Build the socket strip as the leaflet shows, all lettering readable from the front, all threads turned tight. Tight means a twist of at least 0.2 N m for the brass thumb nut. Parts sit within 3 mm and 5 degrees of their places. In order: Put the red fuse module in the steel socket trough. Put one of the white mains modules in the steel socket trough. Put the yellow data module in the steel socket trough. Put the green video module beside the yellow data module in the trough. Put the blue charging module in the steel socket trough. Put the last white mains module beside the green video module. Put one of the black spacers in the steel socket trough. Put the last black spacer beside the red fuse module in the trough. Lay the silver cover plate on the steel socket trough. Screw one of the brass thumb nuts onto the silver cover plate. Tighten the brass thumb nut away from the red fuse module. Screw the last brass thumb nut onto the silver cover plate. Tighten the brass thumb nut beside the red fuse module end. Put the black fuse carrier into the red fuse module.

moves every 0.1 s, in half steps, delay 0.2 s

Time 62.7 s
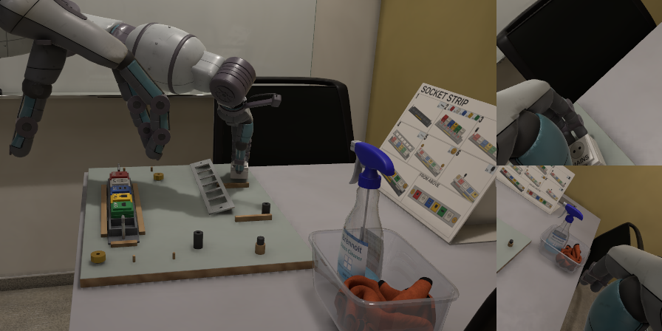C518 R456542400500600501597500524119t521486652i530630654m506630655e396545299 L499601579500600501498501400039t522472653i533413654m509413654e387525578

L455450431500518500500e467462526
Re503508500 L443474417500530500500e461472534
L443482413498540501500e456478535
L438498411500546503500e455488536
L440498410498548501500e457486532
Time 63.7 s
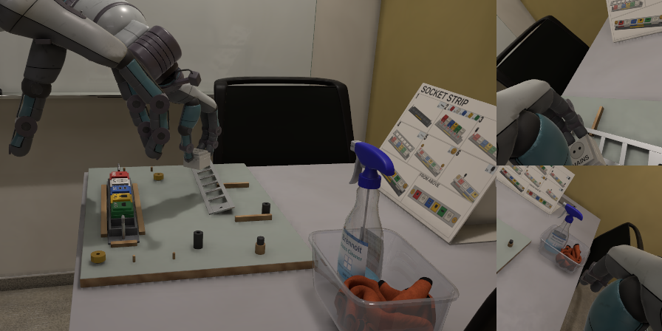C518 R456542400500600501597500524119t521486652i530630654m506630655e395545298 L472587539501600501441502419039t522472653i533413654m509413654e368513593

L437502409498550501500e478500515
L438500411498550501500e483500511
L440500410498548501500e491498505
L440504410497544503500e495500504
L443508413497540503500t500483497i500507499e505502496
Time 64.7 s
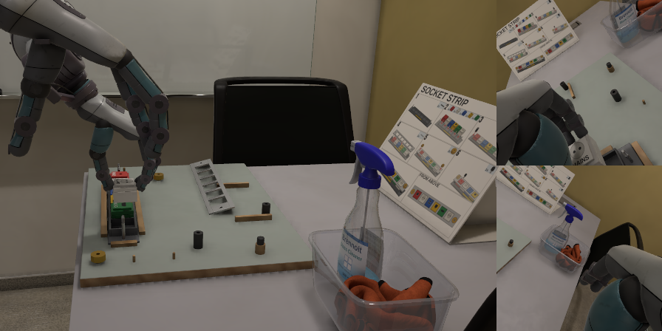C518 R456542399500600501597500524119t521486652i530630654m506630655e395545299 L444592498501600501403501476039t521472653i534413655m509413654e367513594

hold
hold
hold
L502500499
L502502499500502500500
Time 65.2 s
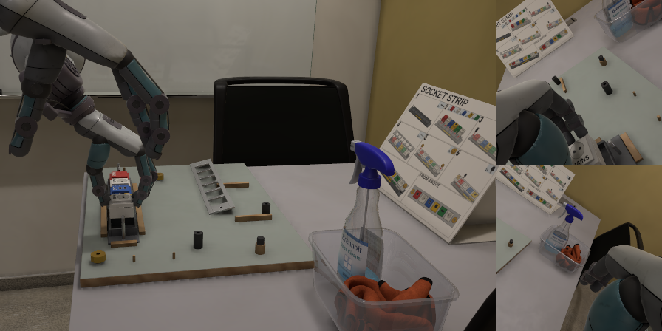C518 R456542399500600501597500524119t521486652i530630654m506630655e395545298 L443598497501600500403501477039t521472653i534413655m509413654e368517594

L503504497499502498500
L505502496500502497500
L505502496
L502506496
L502510499
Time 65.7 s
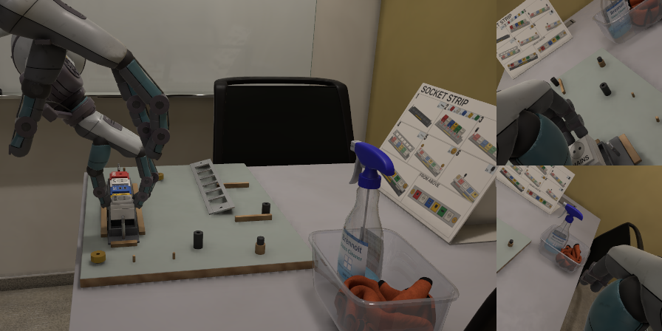C518 R456542400500600501597500524119t521486652i530630654m506630655e395545298 L444599496502600500402502478039t521472653i534413655m509413654e369517593

L500512500
L498512501e502502499
L498512501
L500512500
L500512500
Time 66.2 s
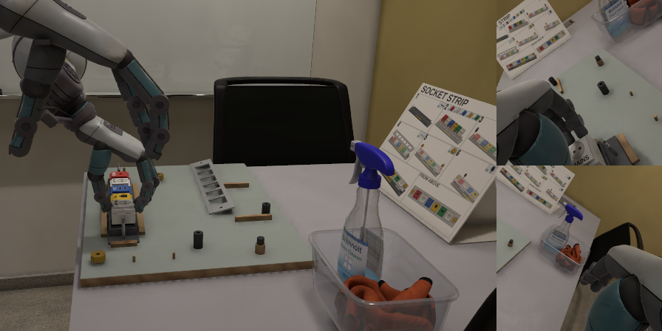C518 R456542400500600501597500524119t521486652i530630654m506630655e396545299 L444601496502600501402502478039t521472653i534413655m509413654e370518593

L500510500
L500510500
L500512500
L501512502
L501512502
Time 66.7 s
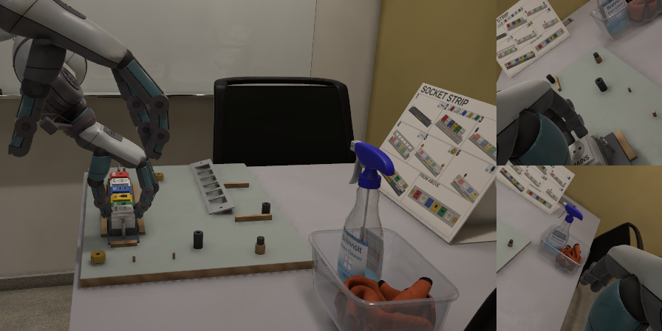C518 R456542399500600501597500524119t521486652i530630654m506630655e396545299 L444604496502600501402502478039t521472653i534413655m509413654e371521593

L500512500
L500512500
hold
L500500500
hold
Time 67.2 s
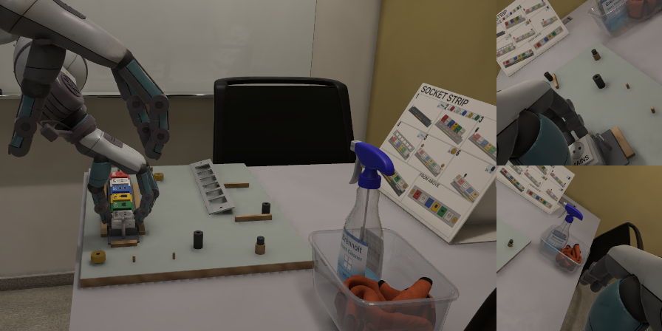C518 R456542399500600501597500524119t521486652i530630654m506630655e396545299 L444607496502600501402502478039t521472653i534413655m509413654e371522593

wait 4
L501502502t500491498i500504499m500505499
Lt500499500i500501500m500501500
Lt500501500i500499500m500499500
hold
Lt500501500i500499500m500499500
L500500500i500498500m500499500
L500496500t500504500i500495500m500495500
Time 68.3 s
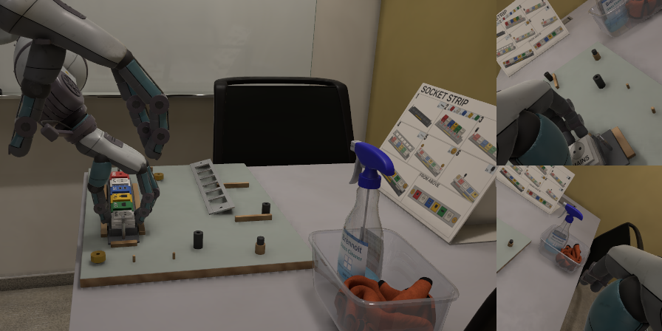C518 R456542399500600501597500524119t521486652i530630654m506630655e396545299 L444607496502600501402502478043t521475654i534412655m509412655e371522593

L500490500t500508500i500492500m500492500
L499474498i500492500m500491500
L499456498i500495500
L499446498t500501500e490466500
L499446498
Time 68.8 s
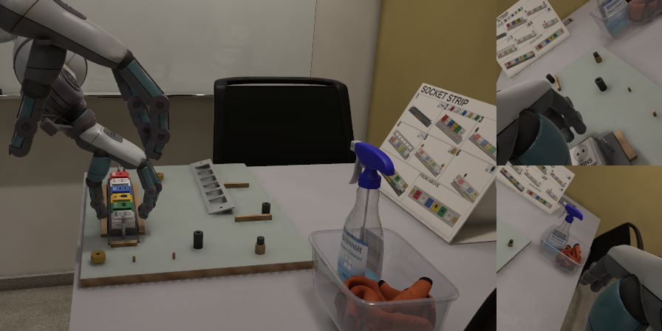C518 R456542400500600501597500524119t521486652i530630654m506630655e396545299 L444601496502600500402502478060t521482654i534402655m509402655e370520593

L499464498
L500486500
hold
hold
hold
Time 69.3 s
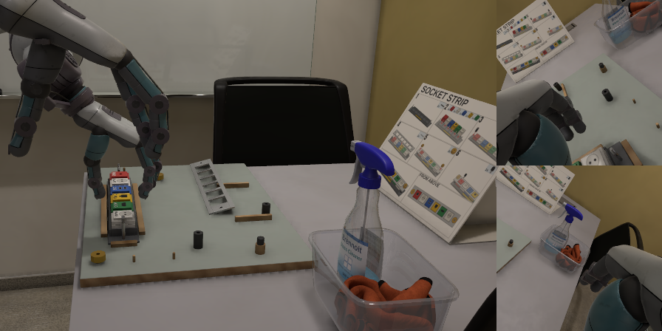C518 R456542399500600501597500524119t521486652i530630654m506630655e396545299 L444594496502600501402502478060t521482654i534402655m509402655e368515593

Lt500503500i499495501m500506498
Lt500513501i495485502m498525485
Lt500524500i492479500m498540462
Lt500526498i490477497m500535452
Lt500519497i492483496m501518460
Lm501502479
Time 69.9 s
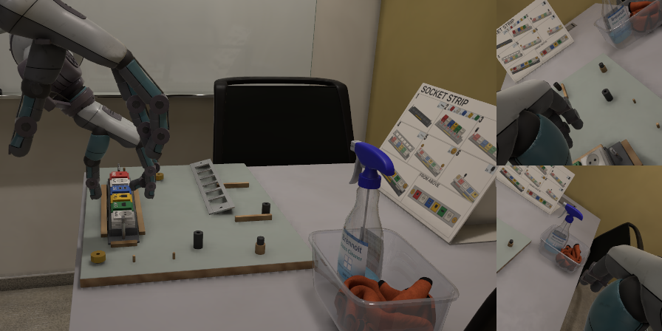C518 R456542400500600501597500524119t521486652i530630654m506630655e396545299 L444594496502600501402502478070t521500654i528384656m507436628e368515593

Lm501501489
Lm500501494
hold
hold
hold
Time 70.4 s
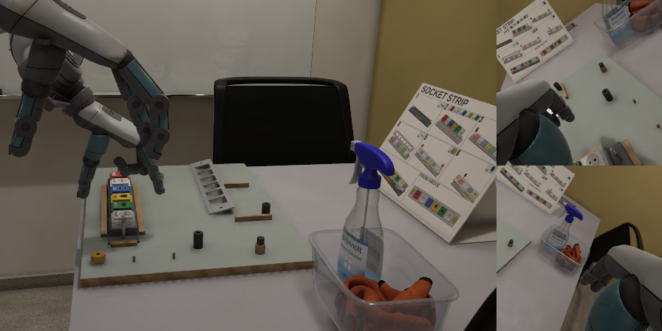C518 R456542399500600501597500524119t521486652i530630654m506630655e396545299 L444594496502600501402502478085t521514652i521371653m508446594e368515593

L502500499t500497501i500502501
L515494496t500491502i500511502
L531488491t500488501i500514502
L549490484t500487501i500515501e528490477
L562496478t500489500i500511500e539490466
L575498475t500490500i500510500
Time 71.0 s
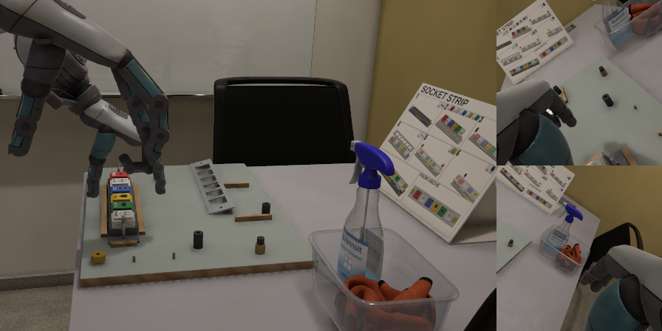C518 R456542400500600500597500524119t521486652i530630654m506630655e396545299 L450592494502600501402502478066t521502653i521385655m508446593e372514590

L581500473500498500500t500489500i500510500
L584498473t500489500i500511500e549504455
L581500473t500490500i500511500e548500451
L571498476500500500500t500491500i500511500e540500457
L561500479t500491500i501511500e532504466
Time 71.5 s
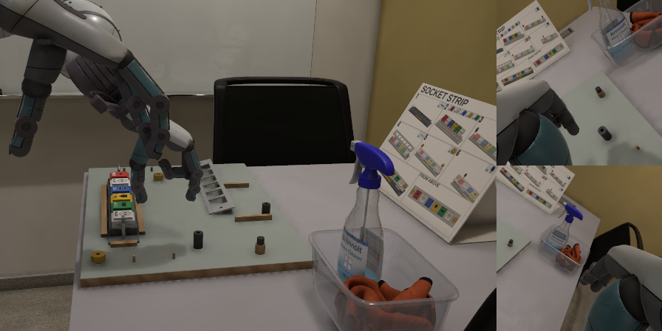C518 R456542400500600500597500524119t521486652i530630654m506630655e396545299 L469592487501600501403501477044t521487653i521400655m508446593e382514581

L547504485t500491500i500505500e526506471
L534510491t500490500i500505500
L517508496t500501500
Lt500496499i501510499m500500498
Lt500499500i500503500m500499500
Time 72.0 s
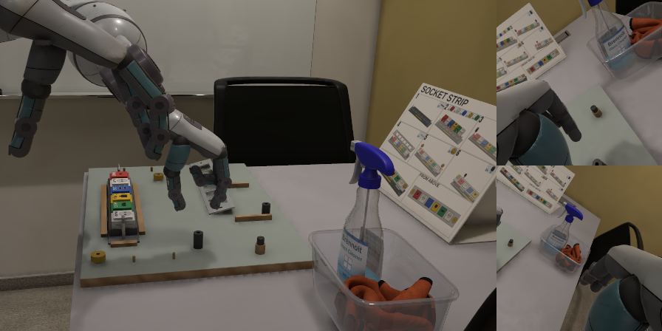C518 R456542399500600501597500524119t521486652i530630654m506630655e396545299 L482593483500600501403500477025t521473654i522411655m508446593e391515572

Lt500495500i500501500
L500502500t500498500i500501500m500500501
L501514502t501492498i501507498m500500498
L501528502t500498500i500499500m501500500
L501538502m500500501
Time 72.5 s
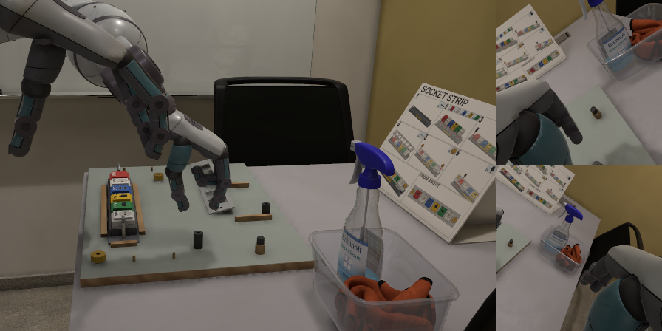C518 R456542399500600501597500524119t521486652i530630654m506630655e396545299 L482594483501600501403501477018t522470653i523418654m508446592e391516572

L501544502e506520498
L500546503e504518499
L500542503499498498500e504520499
L498538501
L500526500
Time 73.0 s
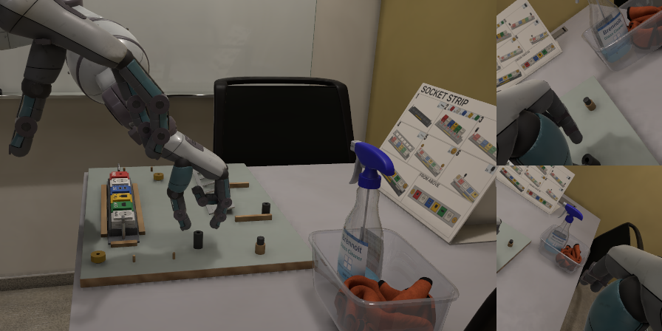C518 R456542399500600501597500524119t521486652i530630654m506630655e396545299 L482604483501600501403501477019t522469653i523415655m508446593e392521571

L502514499
hold
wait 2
L498500501t500496500i500503500
Lt500494500i500505500
hold
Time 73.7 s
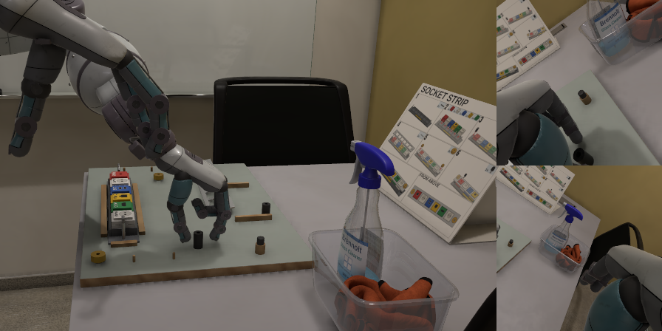C518 R456542399500600501597500524119t521486652i530630654m506630655e396545299 L482609483501600500403501477019t522469653i523415655m508446593e393524571

Lt500495500i501505500
Lt500496500i501505500
Lt500496500i501505500
Lt499496500i500505500
Lt499496500i500505500
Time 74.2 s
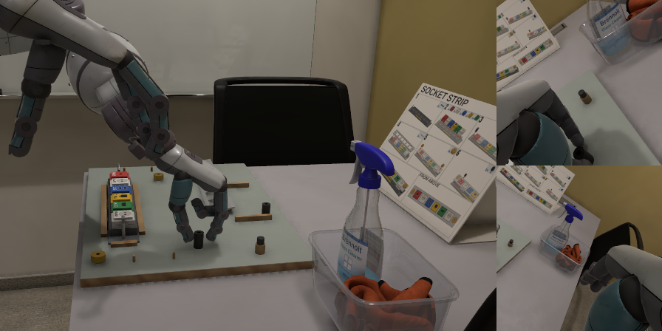C518 R456542399500600501597500524119t521486652i530630654m506630655e396545299 L482609483501600500403501477008t522462653i524422655m508446593e393524571

Lt500499500i500501500
Lt501496498i501504498m500500499
Lt501491497i501508497m500501496
Lt502488496i502511496
L500488500m500500496
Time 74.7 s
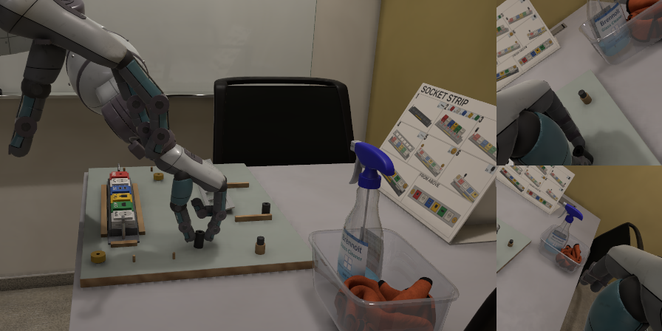C518 R456542399500600501597500524119t521486652i530630654m506630655e396545299 L482609483501600500403501477004t521459653i524425655m508446593e393524571

L500466500t501489497m500500496
L493442501i501510497m500500496e489466506
L480426501m500500496e485454507
L458426503e474456519
L428440506m500500496e464462529
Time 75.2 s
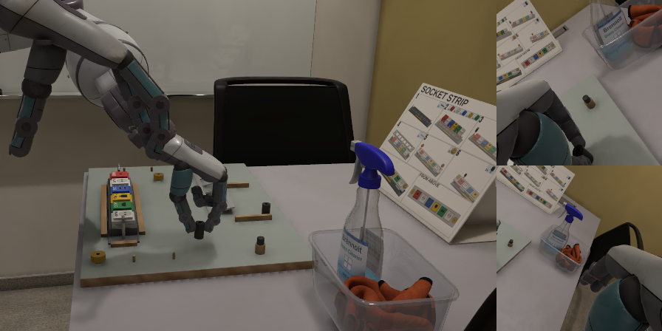C518 R456542400500600501597500524119t521486652i530630654m506630655e396545299 L482603483501600500403501477002t521458653i524426654m508446587e392521572

L404466511501500502500e457476539
L395486510501502502500m500500496e457486539
L401500511e459492538
L411508510t502489497m500499498e465496530
L429518508
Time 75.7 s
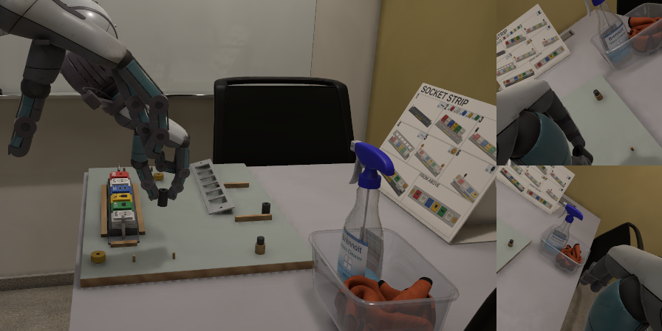C518 R456542400500600501597500524119t521486652i530630654m506630655e395545298 L459589486502600501403502477002t521458653i524426654m509446581e380512583

L457528504m500498499
L480528501
L494516499
L500504500501500502500
hold
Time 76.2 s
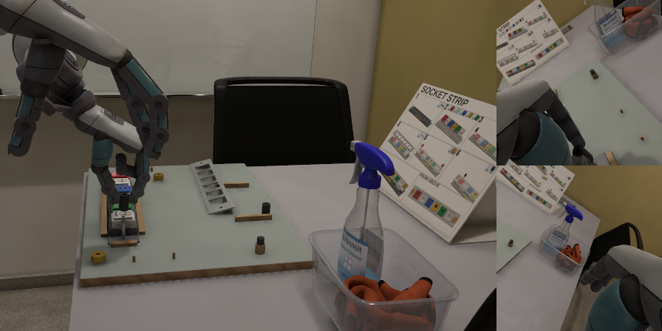C518 R456542400500600501597500524119t521486652i530630654m506630655e395545298 L446594487502600501403502477003t521458653i524426654m509444579e377514586

hold
L500500500
L499502498499500496500
L497504497499500493500
L495504497501500494500
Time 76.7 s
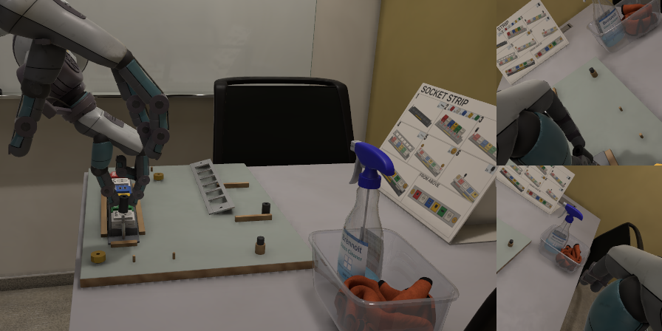C518 R456542400500600501597500524119t521486652i530630654m506630655e396545299 L446595487501600501403501477003t521458653i524426654m509444579e377515586

L496504498
L499508498500500497500
L500512500
L501512502e502500499
L500512500
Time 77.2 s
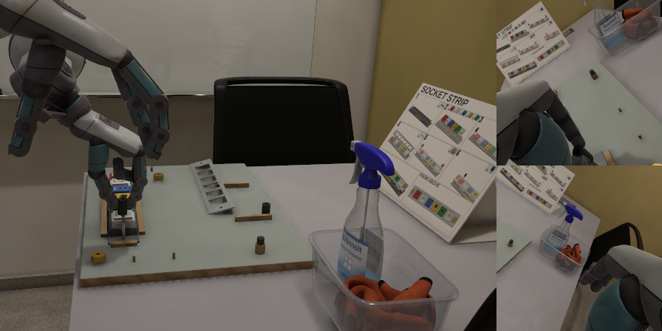C518 R456542399500600501597500524119t521486652i530630654m506630655e396545299 L446596486506600501403506477003t521458653i524426654m509444579e377517586

L500510500
L500512500
L500512500
L500512500
L500510500
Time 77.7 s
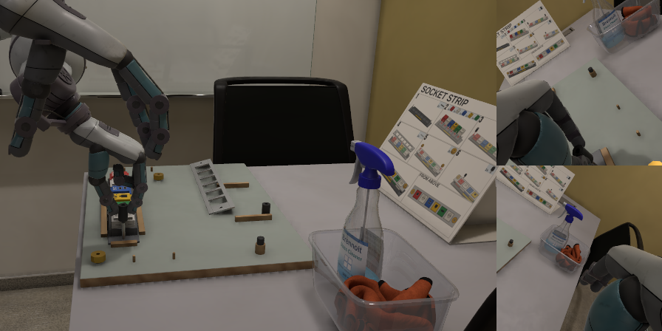C518 R456542399500600501597500524119t521486652i530630654m506630655e395545298 L446599487506600501403506477003t521458653i524426654m509444579e378518586

L500510500
L500512500
L500512500
L500512500
L500512500
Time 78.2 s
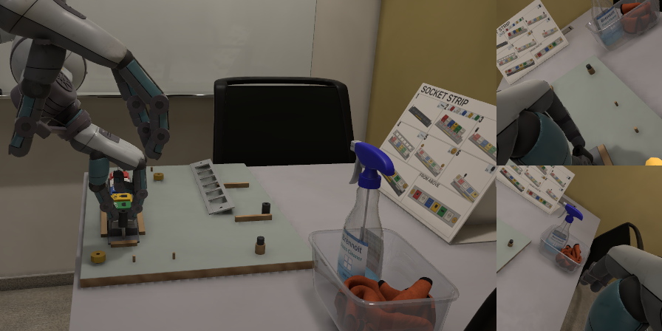C518 R456542399500600501597500524119t521486652i530630654m506630655e395545298 L446602487506600501403506477003t521458653i524426654m509444579e378520586

L500512500
L500510500
L500510500e503502497
Re501502502 L500512500e504500499
L500512500
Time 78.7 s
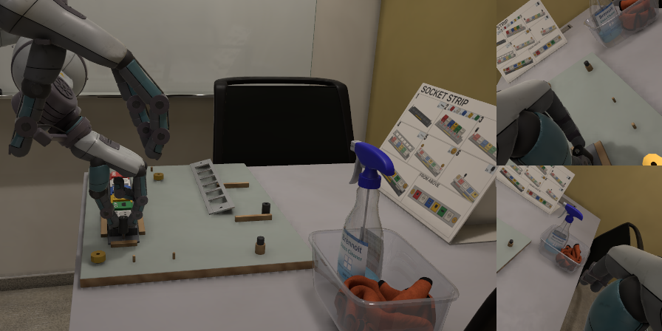C518 R456542399500600501597500524119t521486652i530630654m506630655e396545299 L446605487506600501403506477003t521458653i524426654m509444579e379521586

L500508500
L500512500
L500510500
L500506500
hold
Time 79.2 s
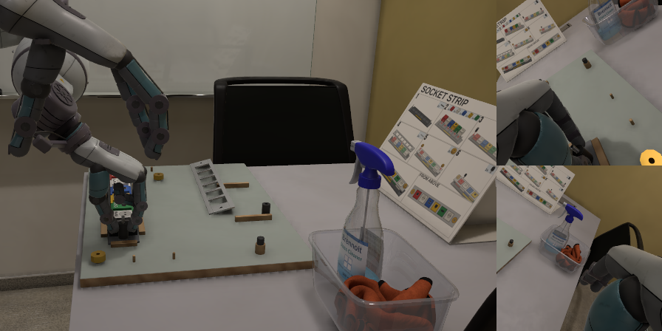C518 R456542400500600501597500524119t521486652i530630654m506630655e396545299 L446608487506600501403506477003t521458653i524426654m509444579e380523586

L500500500
hold
hold
hold
hold
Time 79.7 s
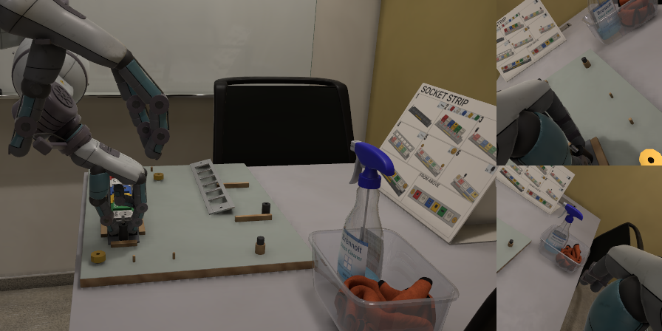C518 R456542399500600501597500524119t521486652i530630654m506630655e396545299 L446608486506600501403506477003t521458653i524426654m509444579e380523586

hold
L500502500t502493498i501506498
Lt500499500i500501500
Lt500501500i500499500
hold
Lt500501500i500499500
L501500502t500501500i500499500
L500496500t500504500i499496500
L500492500t500509500i499491500m500499504
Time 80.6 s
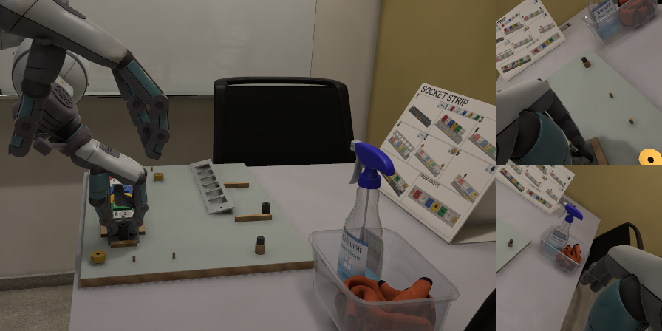C518 R456542399500600501597500524119t521486652i530630654m506630655e396545299 L446609486506600501403506477006t521460653i524425655m509444579e380523586

L500476500m500502508
L500456500m500504508
Re500500500 L503436500m500501507e488462502
L512430506m500498504e486454501
L542446520m500499504e487468503
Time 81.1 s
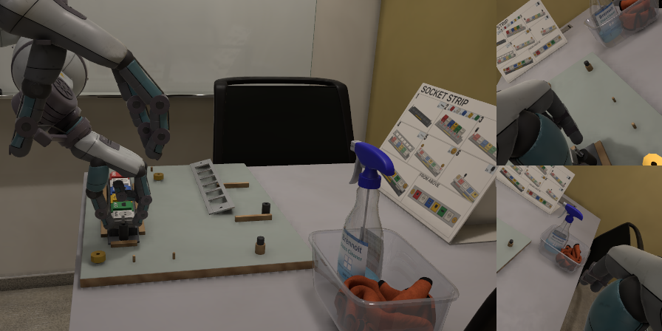C518 R456542400500600501597500524119t521486652i530630654m506630655e396545299 L446602487506600501403506477018t521469653i523416655m509447587e378519586

L570470536m500500503e489488506
L589488547500500503500e497502503
L593498548m500500502e501508502
L593500548498500501500e504510499
L592498547e509504492
